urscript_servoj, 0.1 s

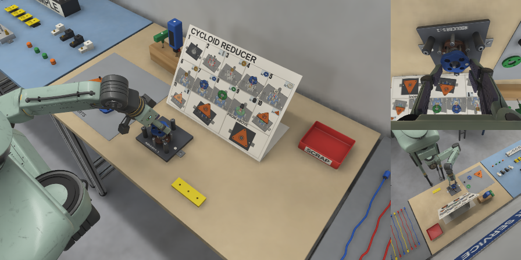R joints -91 99 64 138 -96 -80 -45, 609 84 83, 47 -5 -88, 11 99 0, 57. Torso joints 586. Base. Camera 198 -431 831, 48 42 -77, 64 -76 -2
servoj([-1.5916, 1.7301, 1.1144, 2.4152, -1.6780, -1.3925, -0.7882])
rq_move(135)
set_torso([0.586])
set_base([0.000, 0.000, 0.0000])

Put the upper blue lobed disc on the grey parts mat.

servoj([-1.5869, 1.7543, 1.0616, 2.3413, -1.7395, -1.4225, -0.7322])
rq_move(154)
set_base([0.000, 0.000, 0.0002])
